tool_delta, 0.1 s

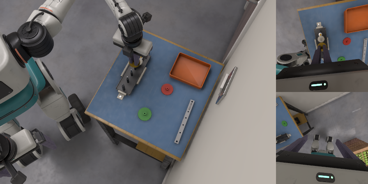R -328 850 88, 0 100 0, -85 0 -53, 128. L -45 1052 475, 0 100 -1, 89 0 -46, 10. Base. Camera 1950, -3 95 31, 100 3 0

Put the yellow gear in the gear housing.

R500500500 L502500505500500500490 B500500500
